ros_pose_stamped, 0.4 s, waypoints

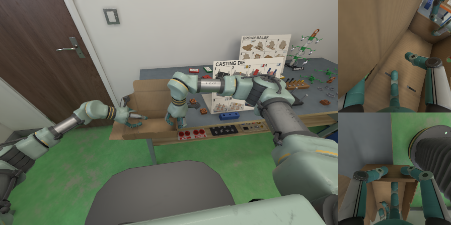R 468 -104 62, 0 0 -100, -85 53 0, 34, tips 0 -26 147, 21 12 147, -21 12 147. L 543 80 41, 19 -78 -60, -54 -59 60, 53, tips 0 34 147, 30 -17 147, -30 -17 147. Base. Head -8 48. Camera 99 -12 562, 66 -9 -74, -14 -99 0
right_pose: {position: {x: 0.4679, y: -0.1036, z: 0.0625}, orientation: {x: -0.483, y: 0.876, z: 0.000, w: 0.002}}
right_gripper: {position: 0.0339}
right_thumb: {thumb_x: 0.0000, thumb_y: -0.0258, thumb_z: 0.1468}
right_index: {index_x: 0.0211, index_y: 0.0121, index_z: 0.1468}
right_middle: {middle_x: -0.0214, middle_y: 0.0122, middle_z: 0.1468}
left_pose: {position: {x: 0.5430, y: 0.0800, z: 0.0415}, orientation: {x: 0.867, y: -0.217, z: 0.210, w: 0.397}}
left_gripper: {position: 0.0533}
left_thumb: {thumb_x: 0.0000, thumb_y: 0.0345, thumb_z: 0.1465}
left_index: {index_x: 0.0304, index_y: -0.0174, index_z: 0.1466}
left_middle: {middle_x: -0.0297, middle_y: -0.0175, middle_z: 0.1470}
base: {forward: 0.0000, left: 0.0000, turn_left: 0.000}
head: {pan: -0.140, tilt: 0.836}

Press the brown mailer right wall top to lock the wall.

right_pose: {position: {x: 0.4880, y: -0.0874, z: 0.0867}, orientation: {x: -0.483, y: 0.876, z: 0.001, w: 0.001}}
right_gripper: {position: 0.0322}
right_thumb: {thumb_x: 0.0000, thumb_y: -0.0246, thumb_z: 0.1467}
right_index: {index_x: 0.0213, index_y: 0.0124, index_z: 0.1466}
right_middle: {middle_x: -0.0213, middle_y: 0.0120, middle_z: 0.1466}
left_pose: {position: {x: 0.5422, y: 0.0813, z: 0.0231}, orientation: {x: 0.863, y: -0.221, z: 0.217, w: 0.400}}
left_gripper: {position: 0.0809}
left_thumb: {thumb_x: 0.0000, thumb_y: 0.0347, thumb_z: 0.1466}
left_index: {index_x: 0.0280, index_y: -0.0148, index_z: 0.1457}
left_middle: {middle_x: -0.0594, middle_y: -0.0519, middle_z: 0.1430}
base: {forward: 0.0002, left: -0.0001, turn_left: 0.000}
